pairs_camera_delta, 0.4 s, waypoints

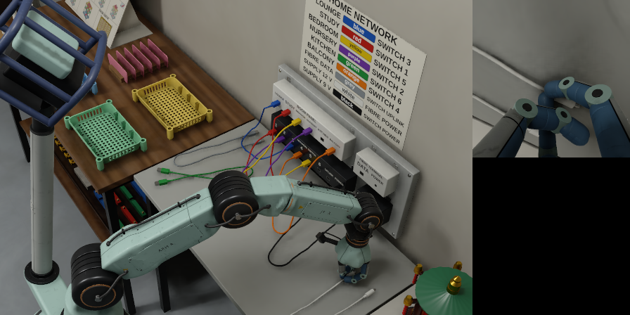R 296 323 1747, -8 75 65, 79 -36 50, 13, tips 0 28 102, 6 -3 140, -7 -3 140. Base. Camera 1465, 1 -72 -70

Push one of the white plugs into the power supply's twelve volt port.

position x=+1 y=-1 z=+0 rotation rx=-4.8 ry=-4.3 rz=+4.4 grip=+4 index index_x=-18 index_y=-2 index_z=-12 middle middle_x=+14 middle_y=+0 middle_z=-7 | base forward=+0 left=+0 turn_left=+0.0
